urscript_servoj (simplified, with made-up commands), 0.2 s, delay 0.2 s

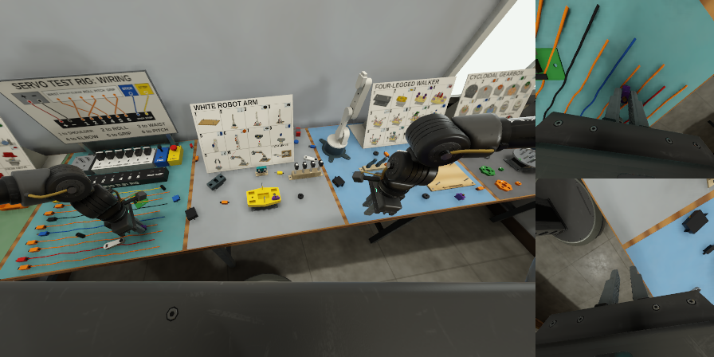R joints 103 51 -121 133 -69 -8 -93, 377 -325 945, 0 0 -100, 99 -15 0, 19. L joints 86 71 -124 112 -54 -14 70, 355 478 826, 0 0 -100, -84 -55 0, 14. Torso joints 791. Base. Head 0 55. Camera 122 0 1476, 57 0 -82, 0 -100 0
right: servoj([1.7925, 0.8875, -2.1121, 2.3254, -1.2010, -0.1421, -1.6209])
right: rq_move(210)
left: servoj([1.4954, 1.2370, -2.1630, 1.9468, -0.9481, -0.2500, 1.2144])
left: rq_move(222)
set_torso([0.791])
set_base([0.000, 0.000, 0.0000])
set_head([0.0014, 0.9590])

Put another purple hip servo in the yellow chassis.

left: servoj([1.5201, 1.2493, -2.1544, 1.9669, -0.9804, -0.2431, 1.2258])
left: rq_move(254)
set_base([0.000, 0.000, -0.0001])
